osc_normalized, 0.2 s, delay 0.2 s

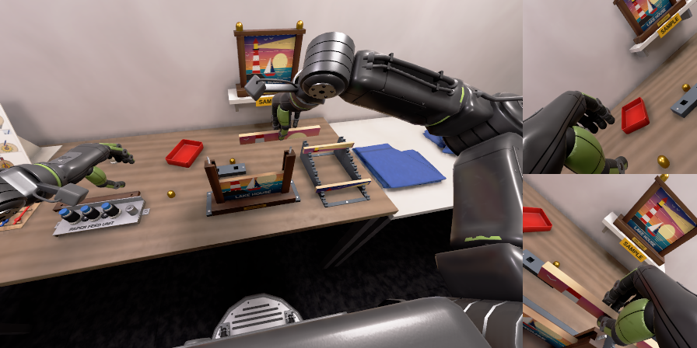R 480 -121 284, 8 0 -100, 99 10 8, 7, tips 16 35 124, 22 57 126, 4 57 125, -13 57 122, -28 54 109. L 458 291 223, 41 -10 -91, -88 21 -42, 49, tips 14 -15 124, 20 -78 126, 4 -79 125, -12 -79 122, -28 -81 109. Base. Camera 100 -11 553, 66 -10 -74, -15 -99 0

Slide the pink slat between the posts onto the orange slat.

[-0.028, 0.177, -0.081, 0.000, 0.000, 0.000, 1.00, -0.003, -0.005, 0.008, 0.000, -0.006, -0.005, 0.000, 0.000, 0.000, 0.000, 0.000, 0.000, 0.006, -0.005, 0.000, 0.000, 0.002, 0.000, 0.000, 0.000, 0.000, -0.02, 0.000, 0.000, 0.000, 0.000, 0.000, 0.000, 0.000, 0.000, 0.000, 0.000, 0.000, 0.000, 0.000, 0.000, 0.000, 0.000, 0.000, 0.000]
